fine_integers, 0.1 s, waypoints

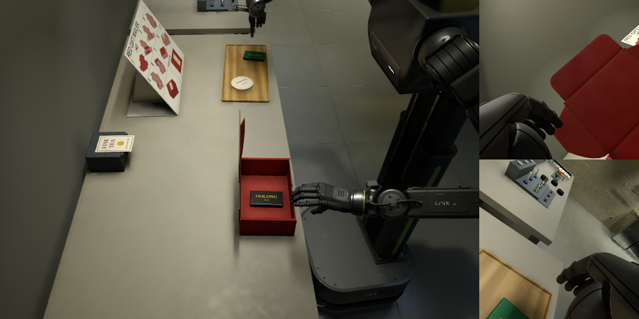R 355 -664 142, 0 0 -100, -32 -95 0, 72, tips 13 -3 105, 18 82 106, 3 82 106, -10 82 102, -23 82 89. L 396 299 192, 62 -25 -74, -69 28 -67, 60, tips 12 -3 104, 17 -75 105, 3 -75 105, -10 -76 102, -23 -77 91. Base. Camera 656 892 991, -11 -69 -72, -99 15 1
35475,-66414,14235,30989,-5095,4,7209,1280,-308,10474,1808,8166,10572,292,8157,10555,-1048,8211,10250,-2349,8221,8883,39581,29868,19165,-14646,21578,-8258,6017,1206,-256,10418,1745,-7525,10514,340,-7542,10507,-1041,-7575,10203,-2326,-7696,9105,0,0,0

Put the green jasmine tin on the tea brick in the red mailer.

35448,-66545,12251,31034,-4858,1,7196,1307,-303,10474,1812,8161,10574,289,8174,10554,-1046,8228,10248,-2341,8221,8890,39586,29857,19168,-14594,21658,-8140,6021,1210,-255,10419,1742,-7542,10513,343,-7559,10509,-1039,-7591,10203,-2320,-7688,9088,13,-45,-2
